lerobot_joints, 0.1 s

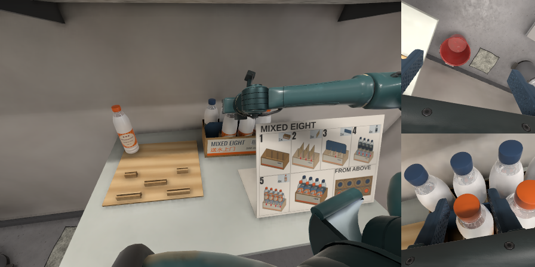R joints 119 64 -124 122 -141 67 90, 541 -329 227, 78 -25 -57, -30 -95 0, 51. L joints 30 115 -6 121 123 -100 26, 272 396 329, 0 0 -100, 0 100 0, 110. Torso joints 395. Base. Head -21 39. Camera 110 -31 515, 73 -28 -63, -36 -93 0
{"right_j1.pos": 118.6, "right_j2.pos": 64.2, "right_j3.pos": -124.1, "right_j4.pos": 121.7, "right_j5.pos": -141.0, "right_j6.pos": 66.8, "right_j7.pos": 89.9, "right_grip.pos": 46, "left_j1.pos": 30.5, "left_j2.pos": 115.4, "left_j3.pos": -5.5, "left_j4.pos": 121.1, "left_j5.pos": 123.2, "left_j6.pos": -100.2, "left_j7.pos": 26.0, "left_grip.pos": 100, "t1.pos": 395.1, "forward.pos": 0.0, "left.pos": 0.0, "turn_left.pos": 0.0, "pan.pos": -21.2, "tilt.pos": 38.7}

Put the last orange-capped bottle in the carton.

{"right_j1.pos": 121.2, "right_j2.pos": 65.1, "right_j3.pos": -122.4, "right_j4.pos": 124.5, "right_j5.pos": -137.8, "right_j6.pos": 69.1, "right_j7.pos": 87.6, "right_grip.pos": 46, "left_j1.pos": 30.4, "left_j2.pos": 115.4, "left_j3.pos": -5.5, "left_j4.pos": 121.1, "left_j5.pos": 123.2, "left_j6.pos": -100.2, "left_j7.pos": 26.0, "left_grip.pos": 100, "t1.pos": 395.2, "forward.pos": -0.1, "left.pos": -0.1, "turn_left.pos": 0.0, "pan.pos": -21.2, "tilt.pos": 38.7}
